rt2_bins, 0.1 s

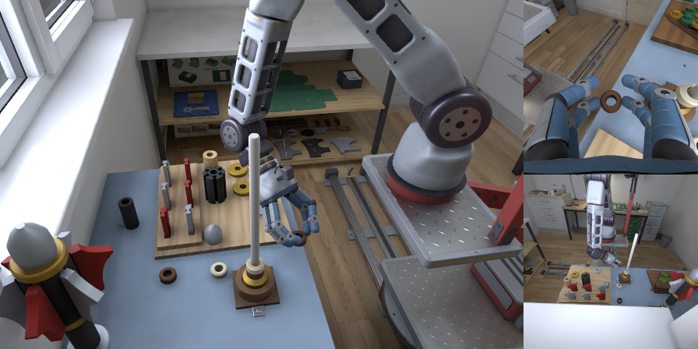R 619 99 87, -39 68 -62, 87 49 -1, 31, tips 18 -24 147, 18 24 147, -18 24 147, -18 -24 146. Base. Camera 790 617 686, -13 -77 -63, -99 16 1

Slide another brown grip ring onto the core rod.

0 130 128 143 128 128 123 192 128 128 128 128 128 128 128 128 128 128 128 128 128 128 128
